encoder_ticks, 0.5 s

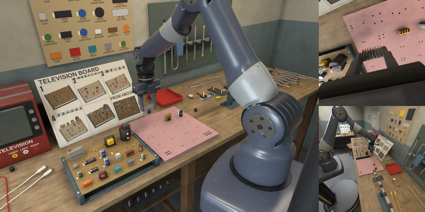R joints 8 44 80 0 56 8, 551 -71 117, 1 -1 -100, -28 -96 0, 49. Torso joints 525. Base. Camera -31 540 564, 57 -67 -47, -78 -63 -4
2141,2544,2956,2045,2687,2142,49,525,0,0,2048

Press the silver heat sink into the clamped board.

1994,2462,3023,2047,2704,2287,39,525,0,0,2048
